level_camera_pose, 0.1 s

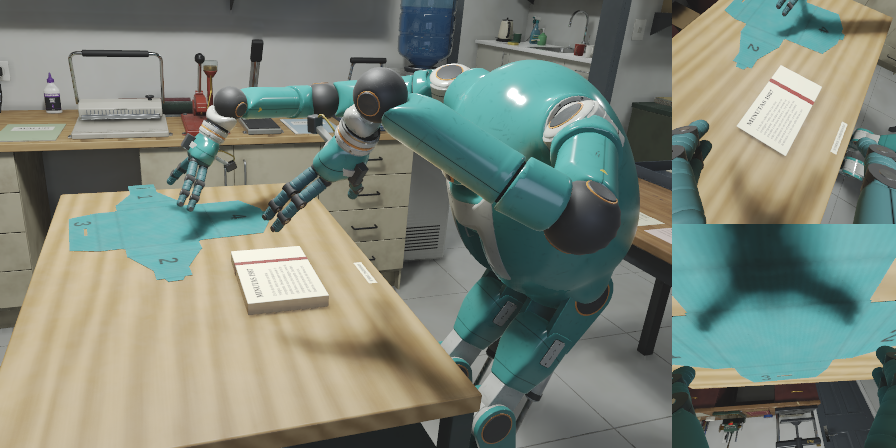R -332 431 1233, -49 83 -25, 40 -4 -92, 126, tips 0 -97 130, 12 97 132, -12 97 132. L -20 320 890, -36 83 42, 72 -4 70, 126, tips 0 86 138, 12 -85 140, -12 -85 140. Base. Camera 1335, 2 36 93, 100 -4 0
R417608558451583475540496408126t500500500i500500500m500500500 L495580472464583542572496570126t500500500i500500500m500500500 B500500500

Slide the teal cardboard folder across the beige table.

R417609558 L488590478477589539585499553126t500500499
